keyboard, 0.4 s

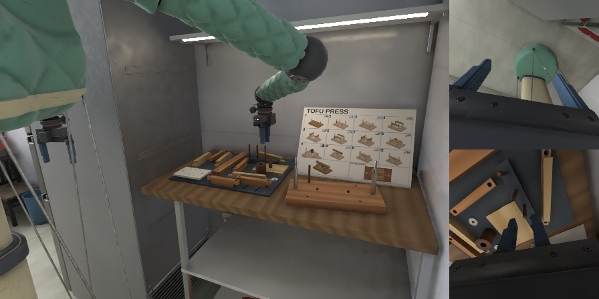R 168 340 1265, 0 100 0, 69 0 73, 26. L -621 300 989, 0 100 0, 96 0 -26, 110. Base. Camera 1265, -2 28 96, 100 5 0

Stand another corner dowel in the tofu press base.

R> f2 w1 L> w1
